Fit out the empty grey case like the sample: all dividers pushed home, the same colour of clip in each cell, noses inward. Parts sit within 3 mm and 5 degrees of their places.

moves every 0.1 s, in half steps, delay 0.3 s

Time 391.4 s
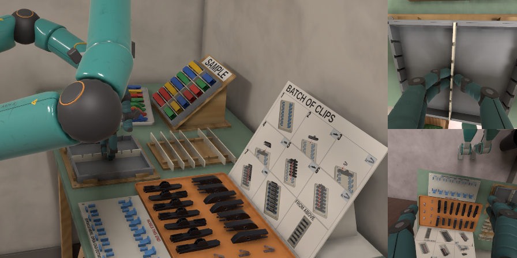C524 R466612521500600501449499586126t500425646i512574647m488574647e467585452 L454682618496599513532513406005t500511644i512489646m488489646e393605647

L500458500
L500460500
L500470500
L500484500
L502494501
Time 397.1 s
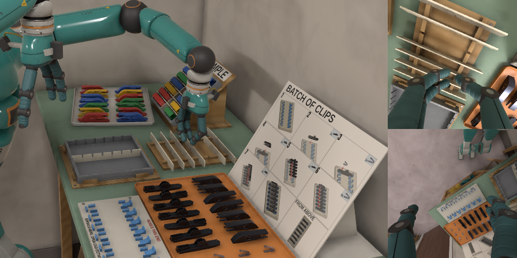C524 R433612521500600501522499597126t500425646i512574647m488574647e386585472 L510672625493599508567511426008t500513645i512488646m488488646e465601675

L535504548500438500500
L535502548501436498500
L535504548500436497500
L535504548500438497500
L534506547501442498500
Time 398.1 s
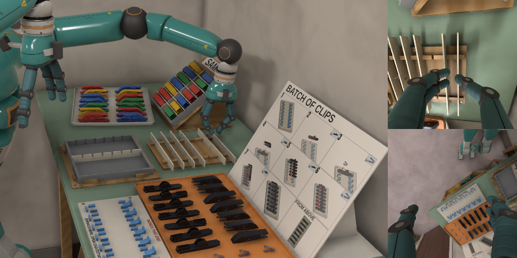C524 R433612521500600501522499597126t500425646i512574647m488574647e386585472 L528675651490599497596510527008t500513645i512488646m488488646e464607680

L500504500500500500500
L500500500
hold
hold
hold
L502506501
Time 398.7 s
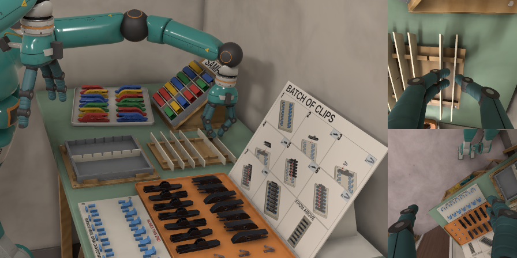C524 R433612522500600501522499597126t500425646i512574647m488574647e386585472 L529677651491600497594510533008t500513645i512488646m488488646e465609680

L503512503
L502516501
L503518500
L500516500
L500510500
hold
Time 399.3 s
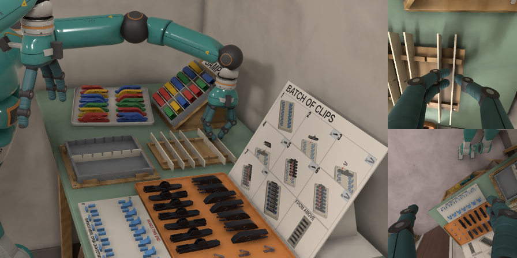C524 R433612522500600501522499597126t500425646i512574647m488574647e386585472 L529680652491600497594509532008t500513645i512488646m488488646e465610679

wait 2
Lt500496500i500505500m500505500
hold
Lt500496500i500505500
Lt500496500i500505500m500505500
L500496500t500495498i500504498m500504498
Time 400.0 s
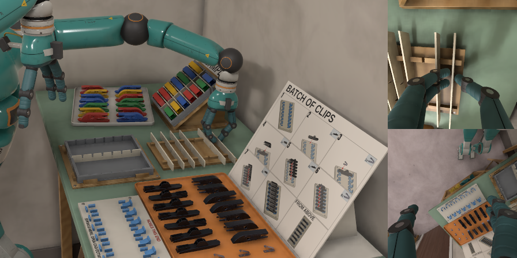C524 R433612521500600501522499597126t500425646i512574647m488574647e386585472 L529682652491600497594509532007t500512645i512488647m488489646e465611679

L500488500t500484492i500512494m500512494
L497478500t500475484i500519489m500519489
L493466499t500473482i500521488m500521488
L477464491t500473483i500521488m500522488
L452470483t500474484e483460538
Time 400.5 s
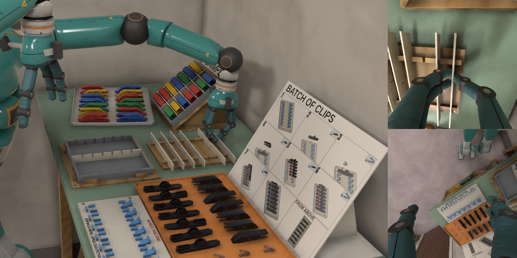C524 R433612522500600501522499597126t500425646i512574647m488574647e386585472 L529680652491600497594509532000t500509645i512493646m488493646e465610679

L426482476502500501500
L405490469
L394496465502500501500
L392498463503500503500
L392498463503500503500
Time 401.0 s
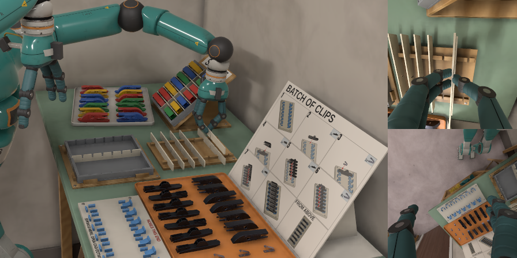C524 R433612521500600501522499597126t500425646i512574647m488574647e386585472 L519673648491600498594509532000t500507644i512494646m488494646e461602688

L392496463
L392498463502500501500e486482514
L392498463503500503500e490480505
L402502467e496486499
L421508472
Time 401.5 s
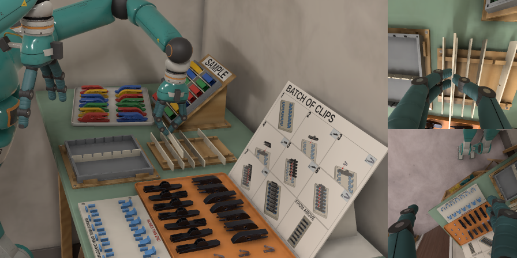C524 R433612521500600501522499597126t500425646i512574647m488574647e386585472 L490672638491600500594509533000t500507644i512494646m488494646e454596698

L447512482500500503500
L474512491
L490510497
hold
hold
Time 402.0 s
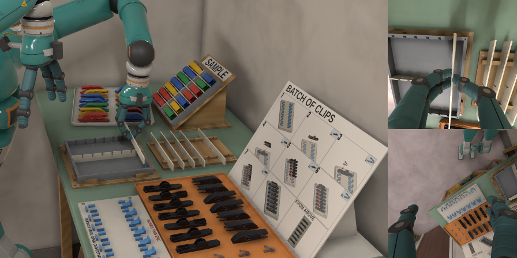C524 R433612521500600501522499597126t500425646i512574647m488574647e386585472 L467673630490599501594509533000t500507644i512494646m488494646e453593698

hold
L503502500
L504506498497500503500
L504510498
L503510500
L500510500
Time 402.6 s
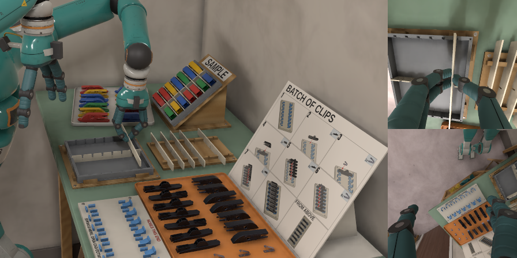C524 R433612522500600501522499597126t500425646i512574647m488574647e386585472 L466675630489599501594510533000t500507644i512494646m488494646e453594698

L500508497
L500506497497500500500
L501504498
L500504500498498499500
L500508500497500497500
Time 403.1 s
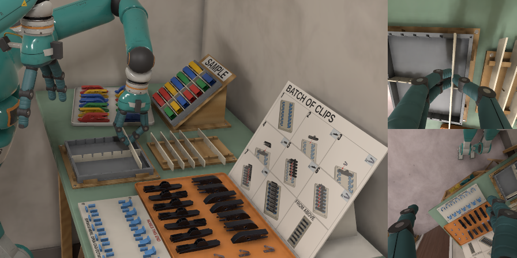C524 R433612522500600501522499597126t500425646i512574647m488574647e386585472 L466677630488599500594511533000t500507644i512494646m488494646e454595698

L500510500496500499500
L499510502
L499510502498500499500
L499512502497500497500
L502510501
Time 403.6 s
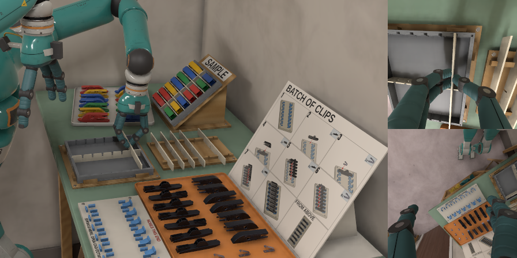C524 R433612522500600501522499597126t500425646i512574647m488574647e386585472 L466679629489599497594512533000t500507644i512494646m488494646e453596699

L500510500
hold
L500504500
hold
hold
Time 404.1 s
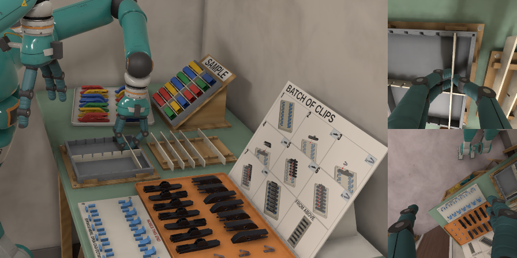C524 R433612522500600501522499597126t500425646i512574647m488574647e386585472 L466682630490599496594511533000t500507644i512494646m488494646e453597700

L500500500
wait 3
Lt500484492i500514494m500514494
Lt500497499i500502499m500503499
Lt500501500i500499500m500499500
Lt500502500i500498500m500498500
Lt500502499i500498499m500498499
Li500498500
Lm500499500
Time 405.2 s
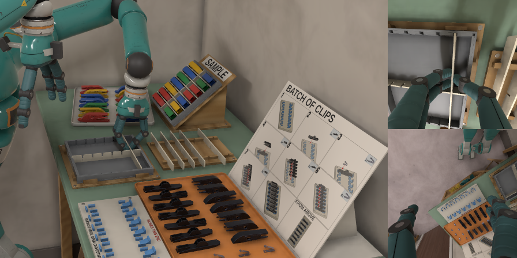C524 R433612522500600501522499597126t500425646i512574647m488574647e386585472 L466682630490599496594511533000t500509645i512492646m488492646e453597700

Li500499500
L500498500t500501501i500498500m500498501
L500492500t500502501
L502484501t500502501m500498500
L506474502
L520468507m500499500
L545474515i500499501
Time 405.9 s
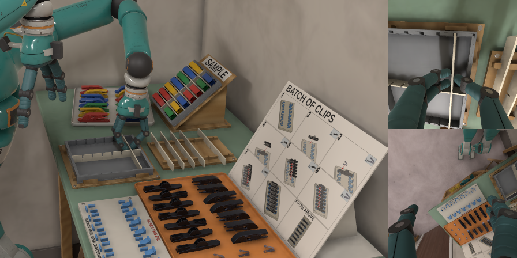C524 R433612522500600501522499597126t500425646i512574647m488574647e386585472 L466681630490599496594511533005t500512645i512489646m488489646e453597700

L567484523
L584492527t500501500
L595496531
L596498532
L598498533501500498500e517508477
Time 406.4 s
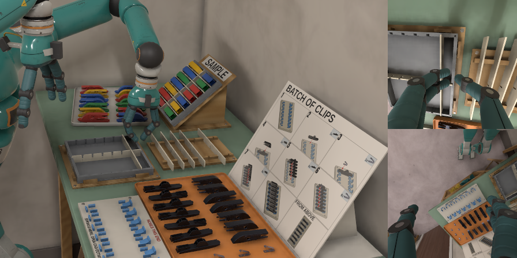C524 R433612521500600501522499597126t500425646i512574647m488574647e386585472 L475675633490599496594511533008t500513645i512487647m488488646e452596701

L598498533e522508468
L596498532e524514465
L593500532e527516460
L586502529
L566508522503500497500
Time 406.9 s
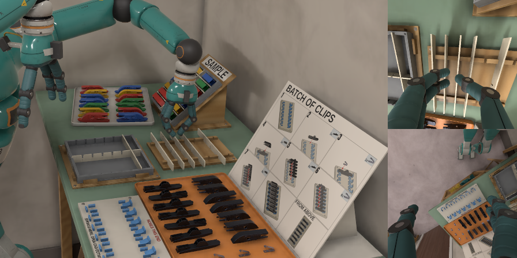C524 R433612522500600501522499597126t500425646i512574647m488574647e386585472 L502674642490599496594511533009t500513645i512487647m488488646e456599696

L541514514
L520516507
L507512501
L501506498
L500502500
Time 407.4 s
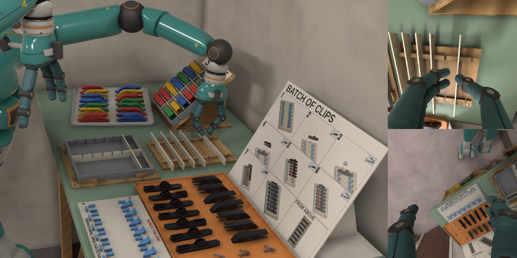C524 R433612521500600501522499597126t500425646i512574647m488574647e386585472 L521675648490599497594510533009t500514645i512487647m488488646e462604686

hold
hold
L500506503
L500514503
L499520504
L500520503498502499500
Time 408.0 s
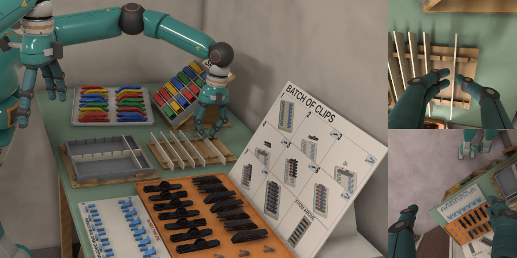C524 R433612522500600501522499597126t500425646i512574647m488574647e386585472 L522677649491600497594510533009t500514645i512487647m488488646e462605685

L500514503
L500510500
hold
hold
hold
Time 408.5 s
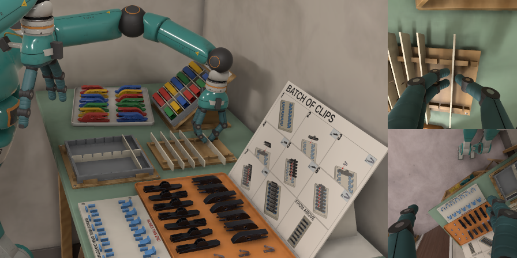C524 R433612522500600501522499597126t500425646i512574647m488574647e386585472 L522681650491600496594509532009t500514645i512487647m488488646e462607686

Lt500496500i500506499m500504500
hold
Li500506500m500504501
Lt500496500i500504500m500505500
Lt500501500i500501500m500502500
Lt500490495i500508496m500508496
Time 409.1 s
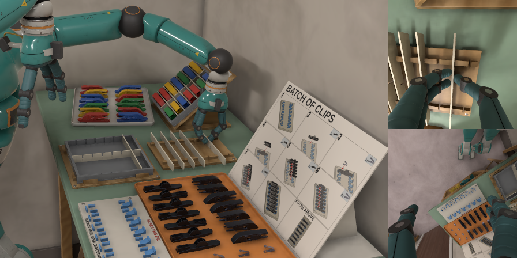C524 R433612521500600501522499597126t500425646i512574647m488574647e386585472 L522682649491600497594509532002t500511645i512492646m488491646e462607686

Lt500479488i500516491m500515491
Lt500472482i500522487m500521488
L500496500t500474483i500521488m500520489
L500488500t500474484
L497476500
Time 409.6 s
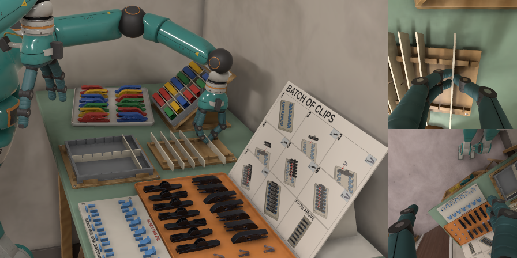C524 R433612521500600501522499597126t500425646i512574647m488574647e386585472 L522682649491600497594509532000t500508644i512494646m488494646e462607686

L494466498t500475485
L478464492
L453470484502498501500
L426482476
L407490468502500501500
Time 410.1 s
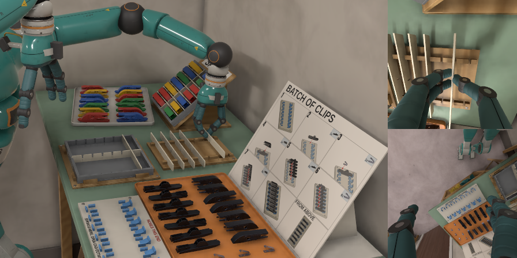C524 R433612522500600501522499597126t500425646i512574647m488574647e386585472 L521676649491600496594509532000t500508644i512494646m488494646e462605687

L395496463502500501500
L393498462503500503500e478476526
L395498463
L394498465502500501500
L394496465502500501500
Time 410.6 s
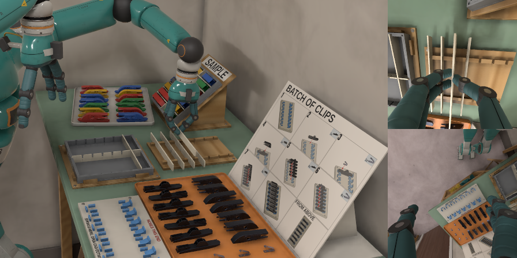C524 R433612522500600501522499597126t500425646i512574647m488574647e386585472 L498673641491600498594509533000t500508644i512494646m488494646e456598696

L393498462503500503500
L405502466
L423508474e503490490
L447512482
L474512491502500501500
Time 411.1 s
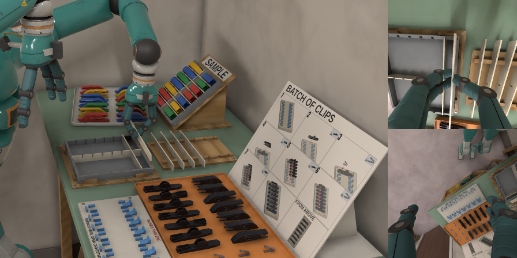C524 R433612522500600501522499597126t500425646i512574647m488574647e386586472 L469672631491600501594509533000t500508644i512494646m488494646e452594699

L490510497
hold
hold
hold
L503502500499500502500
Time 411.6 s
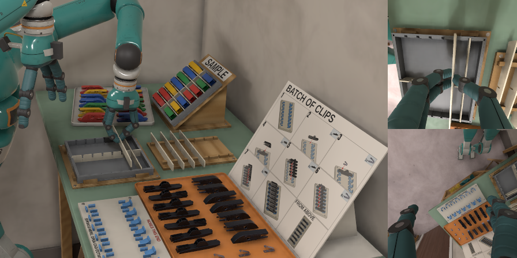C524 R433612521500600501522499597126t500425646i512574647m488574647e386585472 L459675628490599502594509533000t500508644i512494646m488494646e454593697

L503506500498500506500i500522488
L503508500499500507500
L501510498
L501510498
L501508498498500499500
L501506498
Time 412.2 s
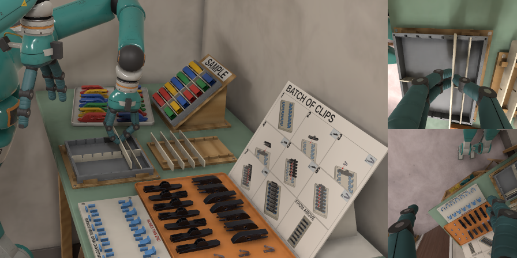C524 R433612522500600501522499597126t500425646i512574647m488574647e386585472 L460676628487599501594512533000t500508644i512494646m488494646e454594697

L498504499497500500500
L500506497497500500500
L501508498
L500510500497500497500
L500510500496500499500
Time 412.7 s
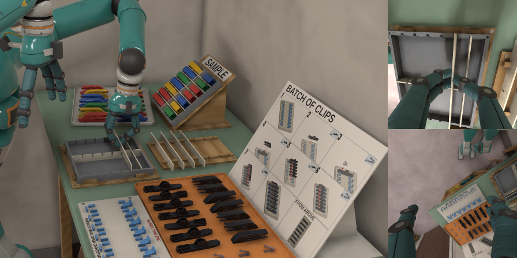C524 R433612522500600501522499597126t500425646i512574647m488574647e386585472 L460678627487599500594513533000t500508644i512494646m488494646e454595697

L500510500496500499500
L500510500
L500510500498500499500
L500510500
L500508500
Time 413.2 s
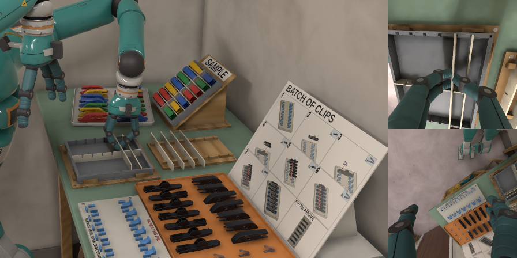C524 R433612522500600501522499597126t500425646i512574647m488574647e386585472 L460680627487599497594513533000t500508644i512494646m488494646e454597698

L500504500
hold
hold
L500500500i500523487m500519490
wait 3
Lt500485492i500514493m500512495
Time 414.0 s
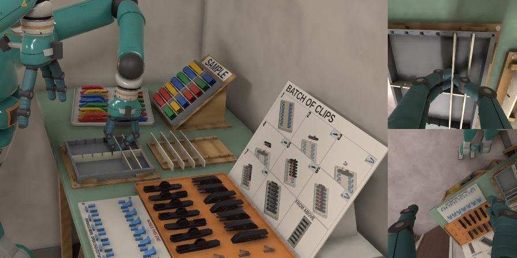C524 R433612522500600501522499597126t500425646i512574647m488574647e386585472 L460682627488599496594513532000t500508644i512494646m488494646e454597699

Lt500497499i500503499m500502499
Lt500501500i500499500m500499500
Lt500502500i500498500m500498500
Li500498500m500498500
hold
L500500500t500501500
L500494500
L503484500
L509472502
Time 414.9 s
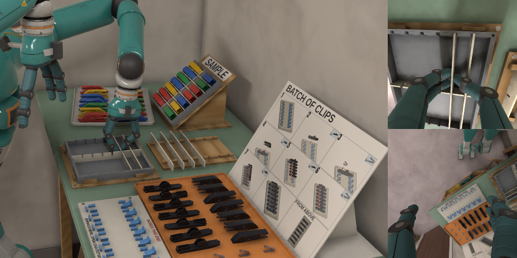C524 R433612521500600501522499597126t500425646i512574647m488574647e386585472 L460682627488599496594513532002t500510644i512491646m488491646e454597699

L523466509i500498500m500498500
L548472517t500502501i500497500
L573484525m500497500
L590492530500500497500t500502501
L599496532
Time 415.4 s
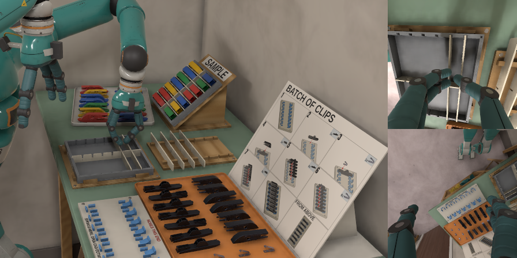C524 R433612521500600501522499597126t500425646i512574647m488574647e386585472 L464676629488599496594512532004t500511644i512490646m488490646e452596700

L602496534e509506489
L599498535e514504480
L599498532
L589502528501500496500
L569508524
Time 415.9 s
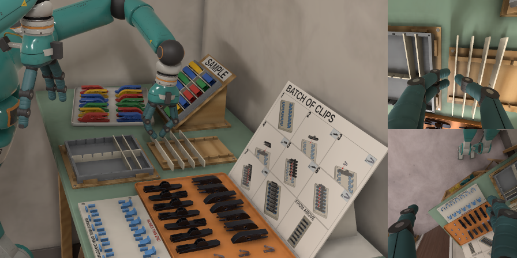C524 R433612522500600501522499597126t500425646i512574647m488574647e386585472 L489674638489599496594512532008t500513645i512488646m488488646e453597700

L545514518
L523516507
L507512501
hold
hold
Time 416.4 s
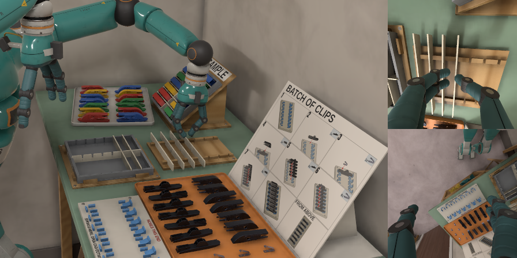C524 R433612522500600501522499597126t500425646i512574647m488574647e386585472 L508676644490599496594510532008t500513645i512488646m488487646e457601694

hold
L500508500
L499514502
L500520503
L502520501
L500516500
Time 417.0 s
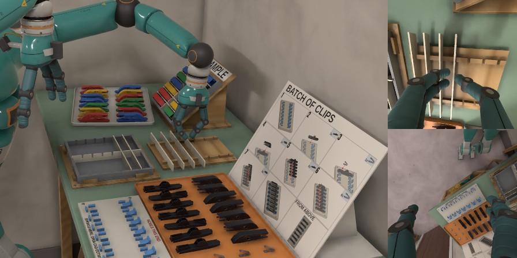C524 R433612522500600501522499597126t500425646i512574647m488574647e386585472 L508677644491600496594510532008t500513645i512488646m488487646e458602694

L500510500
hold
L500502500
hold
hold
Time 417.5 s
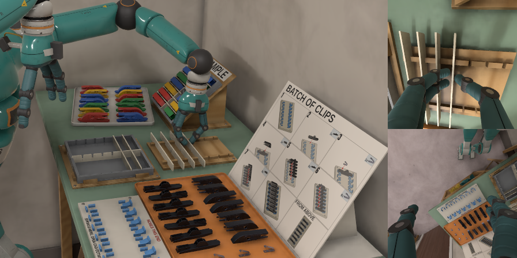C524 R433612521500600501522499597126t500425646i512574647m488574647e386585472 L508682644491600496594510532008t500513645i512488646m488487646e458604694

Lt500497500i500504500m500503500
Lt500496500m500504500
Li500504500
Lt500496500i500505500m500504500
Lt500501500i500505500m500504500
Li500499500m500505500
Lt500494497i500504498m500503498
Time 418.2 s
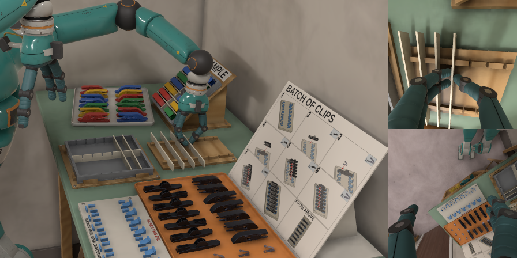C524 R433612521500600501522499597126t500425646i512574647m488574647e386585472 L508682644491600496594510532002t500510645i512491647m488491646e458604694

Lt500481491i500512494m500510495
Lt500472484i500520489m500517490
Lt500472483i500522488m500520489
L500498500i500523487m500521488
L500492500
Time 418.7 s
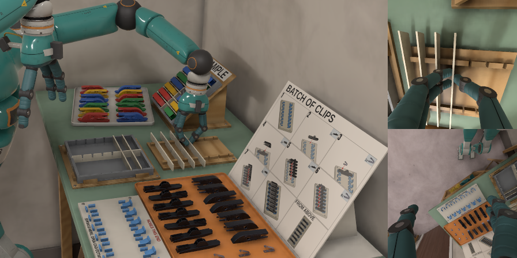C524 R433612521500600501522499597126t500425646i512574647m488574647e386585472 L508682644491600496594510532000t500509645i512493646m488493646e458604694

L500484500
L497474500
L491466498
L474466491502500501500
L453474484
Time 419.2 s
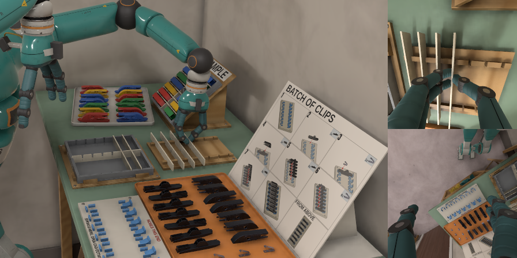C524 R433612522500600501522499597126t500425646i512574647m488574647e386585472 L508680644491600496594510532000t500507644i512493646m488493646e458603694

L430486474503500500500
L414492469503500500500e483476517
L404496468
L402498467503500503500
L404500468
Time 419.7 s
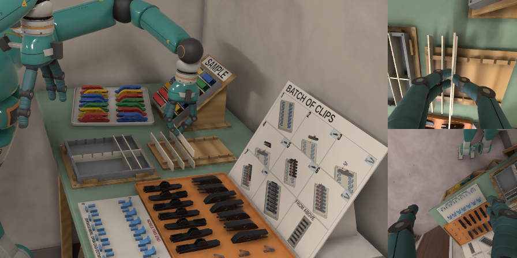C524 R433612522500600501522499597126t500425646i512574647m488574647e386585472 L498673641491600497594509532000t500507644i512493646m488493646e455599697

L405496466503502503500
L405496466
L407498468502500501500e503484487
L423504474
L443510480502500501500
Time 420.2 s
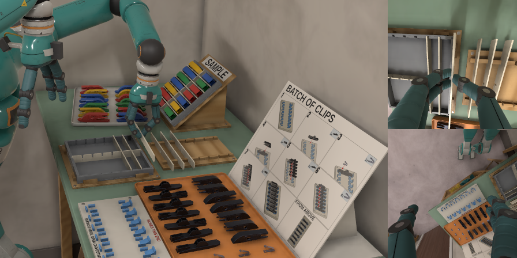C524 R433612521500600501522499597126t500425646i512574647m488574647e386585472 L472672632490600500594509532000t500507644i512493646m488493646e452594700

L468514488
L487512494
L498508499
hold
L500500500
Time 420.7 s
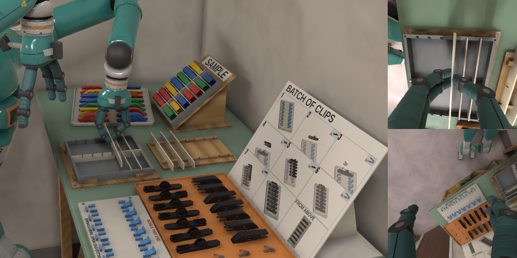C524 R433612521500600501522499597126t500425646i512574647m488574647e386585472 L453674625490600502594509532000t500507644i512493646m488493646e454593696

hold
hold
L502504501499498502500
L502506501497498503500
L502508501
L500510500499500502500
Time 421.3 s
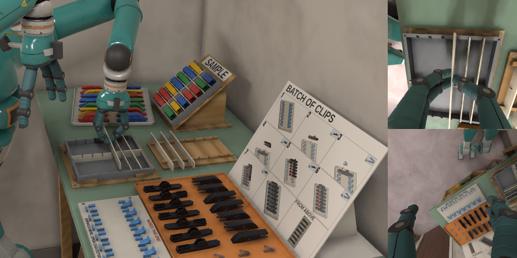C524 R433612521500600501522499597126t500425646i512574647m488574647e386585472 L453675625490599501594509533000t500507644i512493646m488493646e455593695

L500510497
L501506496t500475484
L501504498498500499500
L500506500
L500508500497500500500
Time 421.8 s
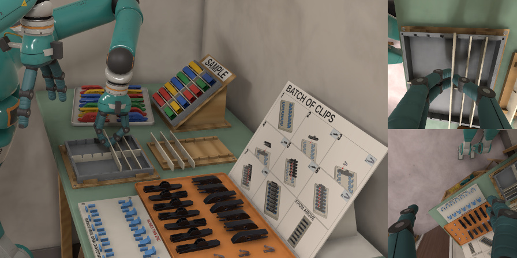C524 R433612522500600501522499597126t500425646i512574647m488574647e386585472 L453677625488599500594511533000t500507644i512493646m488493646e455595696

L500508500496500499500
L499508502
L499510502496500499500
L499512502
L500512500498500499500
